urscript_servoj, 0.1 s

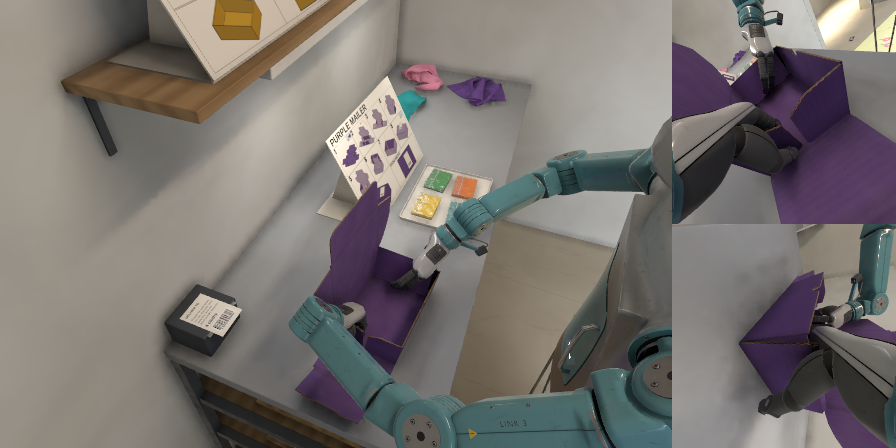R joints 49 41 -69 105 38 -38 -31, 506 -97 811, 58 -6 -81, 9 100 -1, 66, tips 15 4 125, 21 79 126, 4 91 125. L joints 56 19 -45 57 80 -78 -71, 535 125 799, -6 -1 -100, 0 100 -1, 0, tips 21 -42 122, 24 -54 124, 4 -53 123. Torso joints 297. Base. Camera 279 606 1667, 38 -62 -68, -86 -50 -2
servoj([0.8483, 0.7092, -1.2100, 1.8359, 0.6558, -0.6719, -0.5404]) # right
rq_move(80) # right
set_thumb([0.015, 0.004, 0.125]) # right
set_index([0.021, 0.079, 0.126]) # right
set_middle([0.004, 0.091, 0.125]) # right
servoj([0.9836, 0.3328, -0.7854, 0.9935, 1.3914, -1.3661, -1.2308]) # left
rq_move(255) # left
set_thumb([0.021, -0.042, 0.122]) # left
set_index([0.024, -0.054, 0.124]) # left
set_middle([0.004, -0.053, 0.123]) # left
set_torso([0.297])
set_base([0.000, 0.000, 0.0000])

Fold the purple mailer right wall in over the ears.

servoj([0.8517, 0.7070, -1.2098, 1.8313, 0.6593, -0.6710, -0.5439]) # right
rq_move(86) # right
set_index([0.021, 0.075, 0.125]) # right
servoj([0.9846, 0.3322, -0.7822, 0.9919, 1.3895, -1.3680, -1.2327]) # left
set_thumb([0.019, -0.065, 0.111]) # left
set_index([0.020, -0.038, 0.117]) # left
set_middle([0.005, -0.048, 0.121]) # left
set_torso([0.296])
set_base([0.000, 0.000, -0.0005])
